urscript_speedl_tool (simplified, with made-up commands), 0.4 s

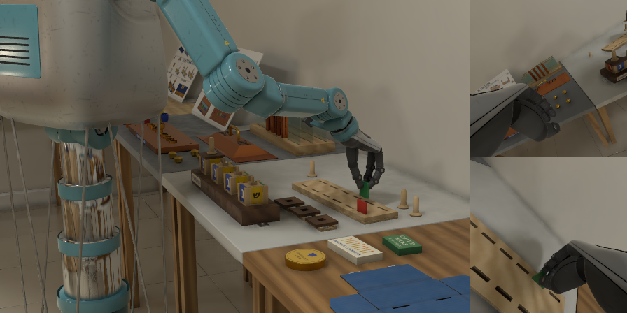R 283 490 1747, 0 100 0, 91 0 41, 1, tips 15 39 124, 22 55 125, 4 55 125. L -373 336 2196, 12 99 -9, -85 5 -52, 12, tips 15 -33 124, 21 -60 126, 4 -61 125. Base. Camera 553, -1 23 97, 100 3 0

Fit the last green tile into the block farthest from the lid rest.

right: speedl(in_tool([0.165, -0.131, -0.044, -0.03, 0.00, 0.06]), a=5)
right: rq_move(255)
right: set_thumb([0.000, 0.000, 0.000])
right: set_index([0.000, 0.000, 0.000])
right: set_middle([0.000, 0.000, 0.000])
left: speedl(in_tool([0.000, 0.000, 0.000, 0.00, 0.00, 0.00]), a=5)
left: rq_move(223)
left: set_thumb([0.000, 0.000, 0.000])
left: set_index([0.000, 0.000, 0.000])
left: set_middle([0.000, 0.000, 0.000])
set_base([0.000, 0.000, 0.000])
